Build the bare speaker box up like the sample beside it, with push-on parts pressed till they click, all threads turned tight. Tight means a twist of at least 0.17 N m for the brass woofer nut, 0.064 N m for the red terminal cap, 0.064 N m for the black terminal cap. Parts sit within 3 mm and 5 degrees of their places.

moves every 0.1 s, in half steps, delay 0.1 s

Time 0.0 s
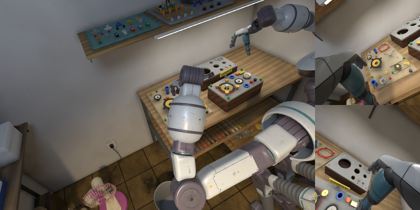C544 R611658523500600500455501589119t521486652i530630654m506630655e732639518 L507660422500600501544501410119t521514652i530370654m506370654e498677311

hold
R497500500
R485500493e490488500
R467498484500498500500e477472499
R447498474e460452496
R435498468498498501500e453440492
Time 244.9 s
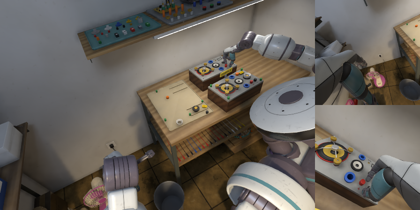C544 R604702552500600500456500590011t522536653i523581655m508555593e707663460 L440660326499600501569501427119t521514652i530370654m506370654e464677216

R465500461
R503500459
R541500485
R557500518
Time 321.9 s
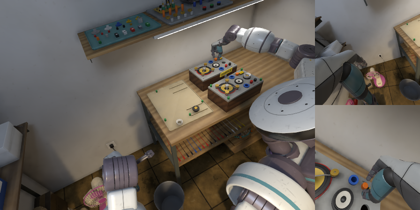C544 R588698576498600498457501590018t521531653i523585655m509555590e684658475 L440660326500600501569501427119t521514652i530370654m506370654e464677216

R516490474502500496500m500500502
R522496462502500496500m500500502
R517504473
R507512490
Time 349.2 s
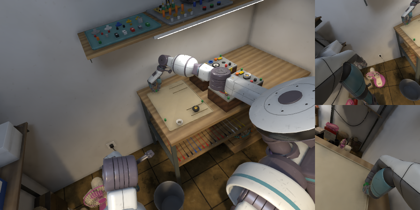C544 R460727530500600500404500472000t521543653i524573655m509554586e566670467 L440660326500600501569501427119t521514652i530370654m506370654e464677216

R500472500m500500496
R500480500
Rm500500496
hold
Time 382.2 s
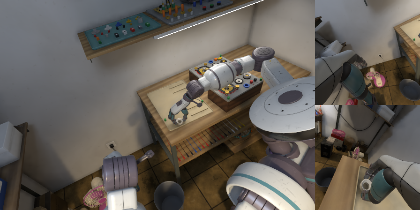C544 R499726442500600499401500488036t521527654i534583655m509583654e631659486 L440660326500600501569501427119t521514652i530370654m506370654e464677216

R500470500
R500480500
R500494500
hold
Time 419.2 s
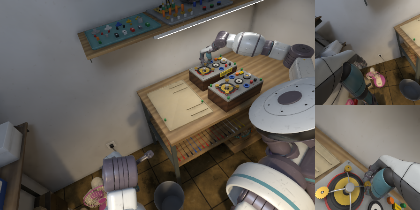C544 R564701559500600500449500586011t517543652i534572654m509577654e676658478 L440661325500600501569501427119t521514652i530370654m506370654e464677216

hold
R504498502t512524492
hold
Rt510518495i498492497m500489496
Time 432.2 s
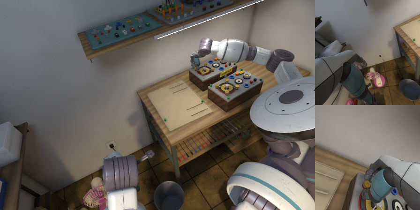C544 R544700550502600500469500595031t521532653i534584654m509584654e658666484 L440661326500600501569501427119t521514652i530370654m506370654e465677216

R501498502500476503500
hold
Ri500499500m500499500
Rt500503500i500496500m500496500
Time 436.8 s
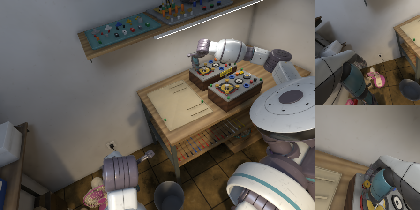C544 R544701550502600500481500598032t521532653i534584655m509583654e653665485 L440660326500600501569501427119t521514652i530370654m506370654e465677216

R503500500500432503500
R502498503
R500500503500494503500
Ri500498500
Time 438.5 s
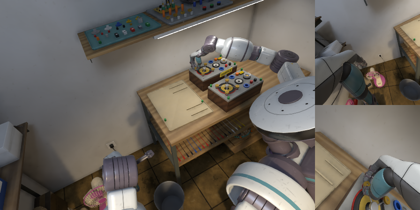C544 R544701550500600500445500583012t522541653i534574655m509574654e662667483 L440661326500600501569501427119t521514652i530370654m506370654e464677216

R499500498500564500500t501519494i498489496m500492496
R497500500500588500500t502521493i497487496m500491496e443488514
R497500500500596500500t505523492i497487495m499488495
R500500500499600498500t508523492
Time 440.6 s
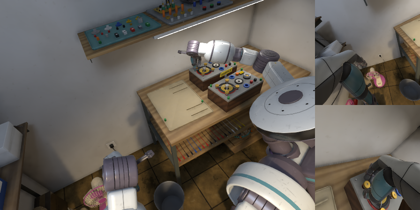C544 R543700550500600500548500588032t519532653i534584654m509584655e638664486 L440661326500600501569501427119t521514652i530370654m506370654e464677216

Ri500499501
R500494500t501500500
R500486500t501500500
R500474500
R500466500
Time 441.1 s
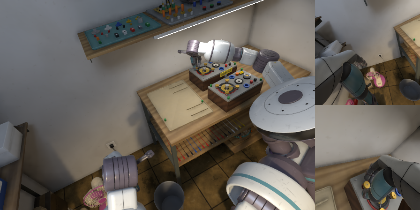C544 R543699550500600500547500588032t521532653i534584655m509584654e637664486 L440661326500600501569501427119t521514652i530370654m506370654e464677216

R509462496500498500500
R523468491500492500500
R546474485500486500500e558488495
R569480476500482500500e586492490
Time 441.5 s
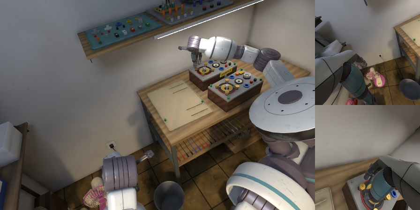C544 R545692549500600500545500589032t521532653i534584655m509584654e639661486 L440661326500600501569501427119t521514652i530370654m506370654e464677216

R582484471500478500500e606500483
R586490468497474500500e611500477
R584502469497474500500
R579510470498478501500
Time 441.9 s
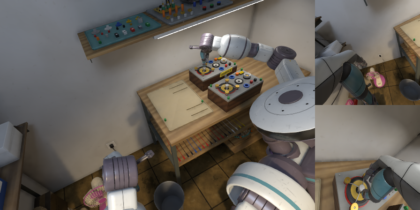C544 R561689543500600500531500595032t521532653i534584655m509584654e660661483 L440661326500600501569501427119t521514652i530370654m506370654e464677216

R558522478498484501500
R530530491499492498500
R506528498
hold
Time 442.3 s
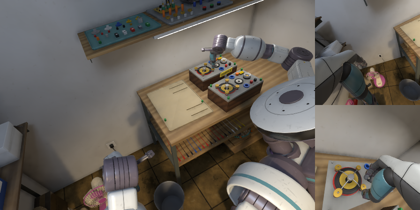C544 R574692539500600500519500598032t521532653i534584655m509584654e676663478 L440660325500600501569501427119t521514652i530370654m506370654e465677216

R500502500498500501500
hold
hold
R498506501
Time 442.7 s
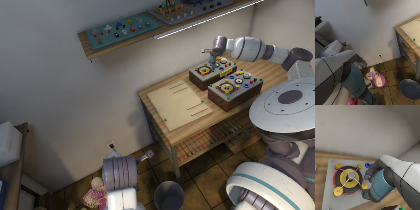C544 R574694539500600500519500598032t521532653i534584655m509584654e677663478 L440661326500600501569501427119t521514652i530370654m506370654e464677216

R500512503
R501520504
R501524502
R502522499
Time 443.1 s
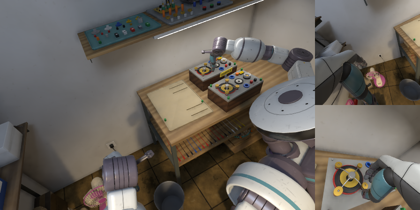C544 R574696539500600499519501598032t521532653i534584655m509584654e677664478 L440661326500600501569501427119t521514652i530370654m506370654e464677216

R500516500
R500510500
hold
hold
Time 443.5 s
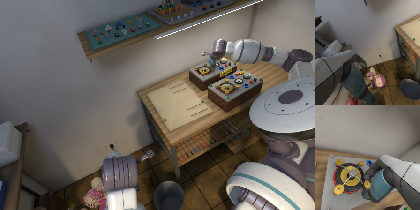C544 R574700539500600499519501598032t521532653i534584655m509584654e677665477 L440661326500600501569501427119t521514652i530370654m506370654e465677216

Rt500502500i500498500m500498500
Rt500505500i500495500m500495500
Ri500495500
Rt500504500i500495500m500495500
Rt500504500i500495500m500495500
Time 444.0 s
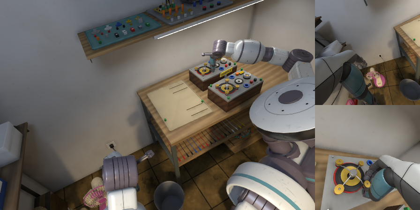C544 R574700539500600499519500598023t521536653i534580655m509580654e678665477 L440661326500600501569501427119t521514652i530370654m506370654e465677216

Rt500504500i500499500m500495500
Rt500504500m500495500
Rt500504500m499500500
Rt500500499i500498500m500499500
Rt501509497i499493498m499494497
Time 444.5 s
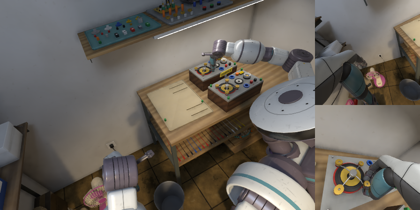C544 R574700539500600500519500598016t521541653i534579655m509576655e678665477 L440661326500600501569501427119t521514652i530370654m506370654e465677216

Rt502517494i498489496m499489495
Ri498490497m499490496
R500500500500508500500
R500500500500544500500i499492498e462494515
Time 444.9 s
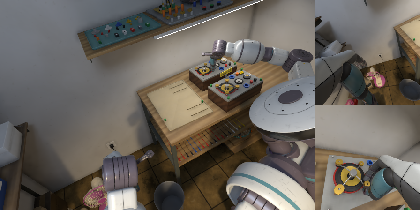C544 R574700539500600499519500598013t522542652i533576654m508574654e678665477 L440661326500600501569501427119t521514652i530370654m506370654e465677216

R498500501500574500500m500493497
R498500501500568500500t501515495
R498500501499550498500t501518494i498491497m500492496e450494516
R500500500499540498500t503520493i498490496m500490495e461466511
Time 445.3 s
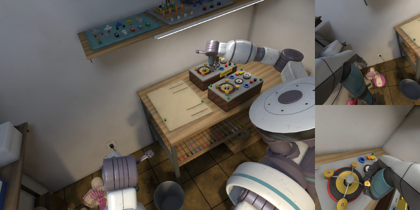C544 R574700539499600500558501581013t521542652i534576654m509574654e667665481 L439661326500600500569501427119t521514652i530370654m506370654e465677216

R498500501500538497500t503518494i498491497m500491496e466442507
R497500500499540498500t503515496i499493498m500492497e466428504
R499500498499546498500t503518494i498492497m499491496e460420502 Le500502500
R498500501499552498500t504520494i498490497m499489496e450414499
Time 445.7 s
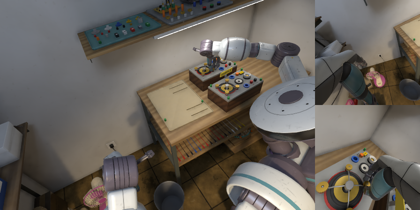C544 R573700539499600500579501561013t520542652i534576654m509575654e660655483 L440661326499600501569501427119t521514652i530370654m506370654e465677216

R500500500500556500500t504523492i498488496m499488495e444420498
R500500500500546500500t505523492e458442496
R500500500499524498500
Rt507523492
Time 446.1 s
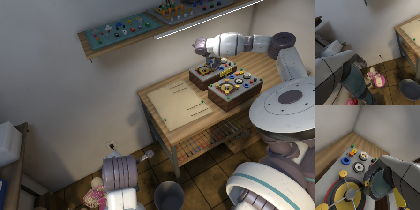C544 R573700540500600500595500531012t518543652i535575654m509575654e650639482 L440661326500600500569501427119t521514652i530370654m506370654e464677216

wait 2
Rt504512497i498495499m500493498
Rt499500500i500499500m500499500
Rt500499500i500501500m500501500
hold
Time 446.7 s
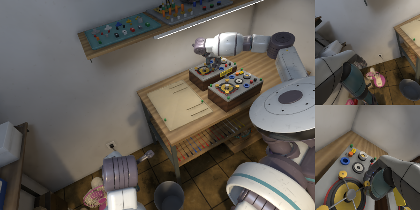C544 R573700540500600500595500530013t518542652i535575655m509575655e649639482 L440661326500600501569501427119t521514652i530370654m506370654e464677216

Rt501500499i500501499m500501499
R500500500i500501500m500501500
Rt501496500i500505500m500505500
Rt502492501i499508500m500508500
Rt503491501i499506500m500506500
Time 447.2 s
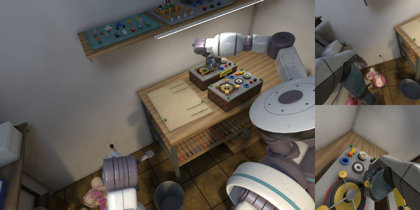C544 R573700540500600500595500530021t518538652i535579654m509579655e649639482 L440661326500600501569501427119t521514652i530370654m506370654e464677216

Rt503495501
hold
hold
R500500500501478502500
R502500499501440502500
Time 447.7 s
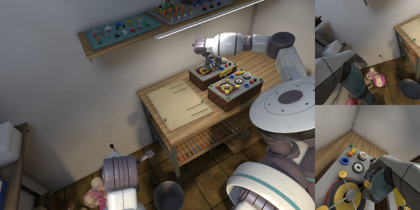C544 R573700540500600500595500530032t521532653i534584654m509584655e649639482 L440661326500600501569501427119t521514652i530370654m506370654e464677216

R503500498500412500500e582504483
R503498498500402500500
R502498496501402502500
R502500499501402502500e605552474
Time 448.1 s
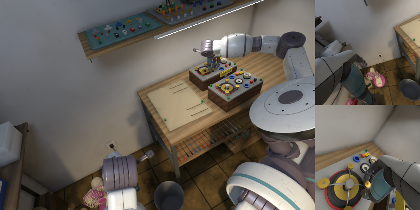C544 R573700539501600499566500575032t521532653i534584654m509584655e663640480 L440661326500600501569501427119t521514652i530370654m506370654e464677216

R503500500501422502500e585560478
R506500501501460502500
hold
R497500500
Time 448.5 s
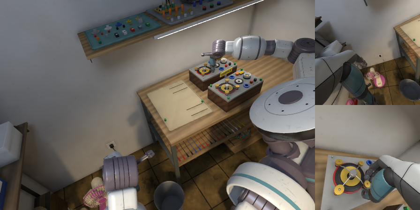C544 R574700539501600500519500598032t521532653i534584654m509584655e679649476 L440660326500600501569501427119t521514652i530370654m506370654e464677216

Rt500505500i500498500m500496500
Rt500506500i500496500m500495500
Rt500506500m500495500
Rt500505500i500496500m500495500
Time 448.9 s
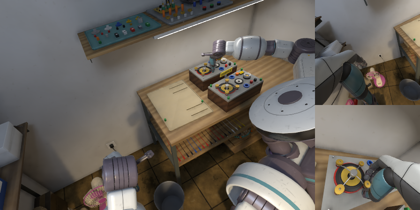C544 R574700539500600500518500598026t521535653i534582654m509581655e679649476 L440661326500600501569501427119t521514652i530370654m506370654e464677216

Rt500504500i500496500m500495500
Rt500504500i500496500m500495500
Rt500504500i500496500m500499500
Rt500500499i499500500m500499499
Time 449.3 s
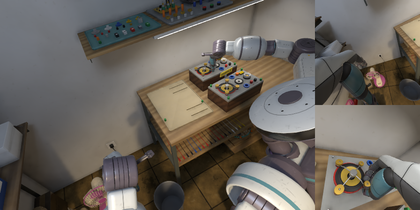C544 R574700539500600500519500598016t521540653i534577654m509576655e679649476 L440661326500600501569501427119t521514652i530370654m506370654e464677216

Rt501509497i499497499m500495497
Rt502517495i498493498m500490496
R500500500498522501500t502518494i499492497
R500500500498560501500t502516495
R498500501500588500500t502518494i499491497m499490496e412476528
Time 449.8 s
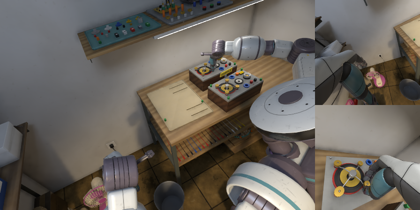C544 R574700539499600499530501595013t521542653i534576654m510575655e678649476 L440660326499600501569501427119t521514652i530370654m506370654e464677216

R497500502500598497500t504521493i498491497m499488495
R498500501499600498500t506524492i498490497m498486494e401478524
R498502501499600498500t509524492i498491497e403462515
R500500503498578497500m499489495e419450507
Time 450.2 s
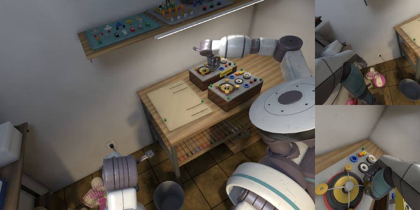C544 R573700539498600500584502554010t516543652i534575654m509573654e660645481 L440661326500600500569501427119t521514652i530370654m506370654e464677216

R500498503499540496500t512523492i497490497
hold
hold
hold
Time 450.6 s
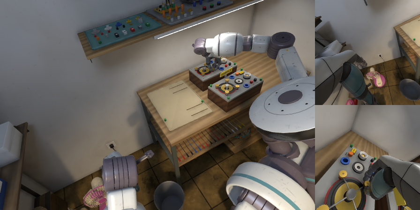C544 R573700540500600500595500530011t517544652i534575654m508574654e649639482 L440661326500600500569501427119t521514652i530370654m506370654e464677216

Rt505512497i499495499m500494498
Rt499500500i501500500m500499500
Ri500501500m500501500
Rt500499500
Ri499501500m500501500
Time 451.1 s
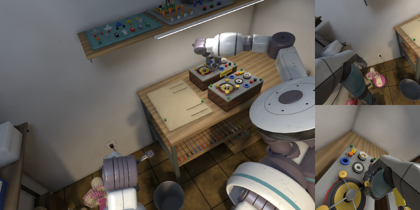C544 R573700540500600500595500530014t516541653i535576654m509575655e649639482 L440661326500600501569501427119t521514652i530370654m506370654e465677216

Rt501500500i500501500m500501500
Rt502496500i500505500m500506500
Rt504491500i499510500m500509500
Rt505490500m500507500
Rt503494500i499504500
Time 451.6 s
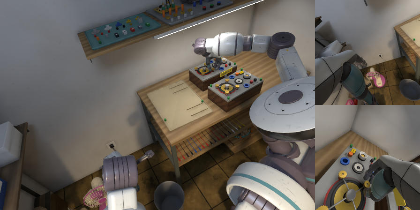C544 R573700540500600500595500530027t519535653i534584654m509582655e649639482 L440661326500600501569501427119t521514652i530370654m506370654e465677216

Rt501499500i500499500
Ri500497500
R500500500500478500500
R502500499500440500500
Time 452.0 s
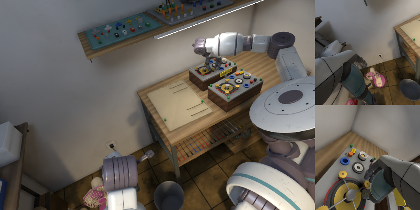C544 R573700540500600500595500531032t521532653i534584654m509584655e649639482 L440661326500600501569501427119t521514652i530370654m506370654e465677216

R503500498501412502500e583500482
R503498498501402502500
R502498496501402502500e601532477
R502500499500402503500e603556475
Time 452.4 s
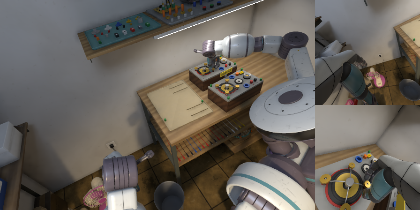C544 R574700539501600500559500581031t521532653i534583654m509584655e663639479 L440661325500600501569501427119t521514652i530370654m506370654e464677216

R503500500501422502500e585558478
R504500499501460502500
hold
hold
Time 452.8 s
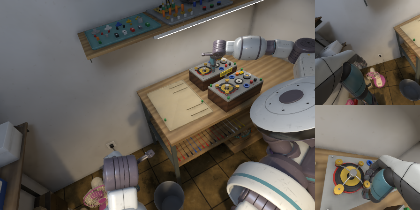C544 R574700539500600500518500598031t521532653i534583654m509584655e679649476 L440660326499600501569501427119t521514652i530370654m506370654e465677216

R498500501t500502500i500497500m500496500
Rt500504500i500496500m500495500
Ri500496500m500495500
Rt500503500i500496500m500495500
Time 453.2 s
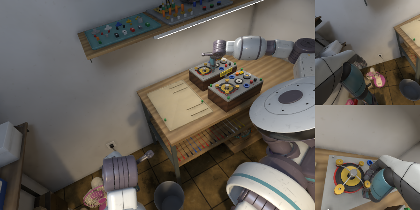C544 R574700539500600500518500598025t521535653i534580654m509580655e679649476 L440661326500600501569501427119t521514652i530370654m506370654e465677216

Rt500503500i500496500m501495500
Rt500503500i500496500m501495500
Rt500503500i500495500m500499499
Rt500503500i500501500m500500499
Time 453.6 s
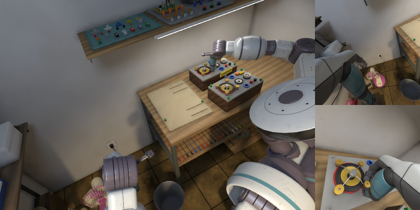C544 R574700539500600500518500598018t521538653i534577655m509576655e679649476 L440661326500600501569501427119t521514652i530370654m506370654e465677216

Rt500503501
Rt500501500
Rt501506498i499493499m500496499
Rt501512496i499490498m499492497
R500500500500518500500t501511497i499491498
R499498498500548500500t501513496i499492497
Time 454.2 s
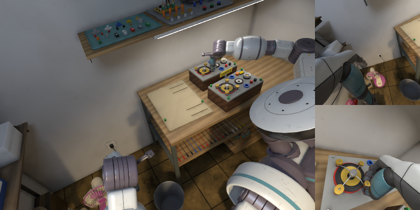C544 R574700539500600500518500598014t522541653i534576655m509576654e679649476 L440661326500600501569501427119t521514652i530370654m506370654e465677216

R497500500500570500500t501515495i498491497m500494498
R498500501499578498500t503517494i498490497m500493497e421482524
R498498501499580498500t506519494i498490497m500490496
R500498500499582498500t508522493i497489497m499488495e418484519
